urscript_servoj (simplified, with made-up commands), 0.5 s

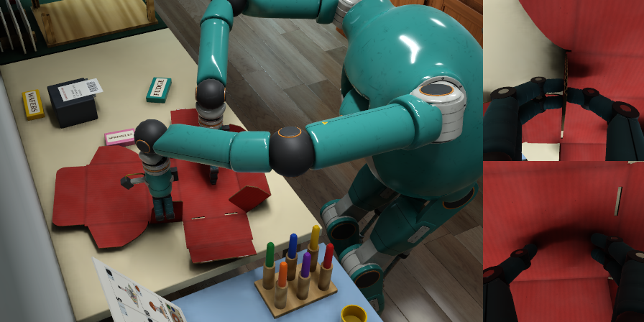R joints 114 41 -95 94 -87 70 -11, 500 -37 19, 3 -1 -100, -5 -100 1, 72, tips 0 -44 146, 12 44 146, -12 45 146. L joints 109 37 -87 53 -79 81 -54, 638 119 46, -4 -2 -100, -4 -100 2, 0, tips 0 9 129, 12 -6 131, -12 -6 130. Torso joints 406. Base. Camera 672 1051 1039, -17 -72 -67, -98 22 1
right: servoj([1.9846, 0.7196, -1.6587, 1.6334, -1.5203, 1.2240, -0.1966])
right: rq_move(110)
right: set_thumb([0.000, -0.044, 0.146])
right: set_index([0.012, 0.044, 0.146])
right: set_middle([-0.012, 0.045, 0.146])
left: servoj([1.9106, 0.6526, -1.5122, 0.9251, -1.3796, 1.4139, -0.9493])
left: rq_move(255)
left: set_thumb([0.000, 0.009, 0.129])
left: set_index([0.012, -0.006, 0.131])
left: set_middle([-0.012, -0.006, 0.130])
set_torso([0.406])
set_base([0.000, 0.000, 0.0000])

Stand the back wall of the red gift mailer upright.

right: servoj([1.9737, 0.7077, -1.6712, 1.6245, -1.5352, 1.2160, -0.1936])
right: rq_move(108)
right: set_thumb([0.000, -0.046, 0.146])
right: set_middle([-0.012, 0.042, 0.148])
left: servoj([1.9396, 0.9254, -1.5894, 1.5746, -1.7436, 1.1194, -0.4643])
left: set_thumb([0.000, -0.002, 0.121])
left: set_index([0.012, 0.004, 0.125])
left: set_middle([-0.012, 0.002, 0.125])
set_base([0.000, 0.000, 0.0001])
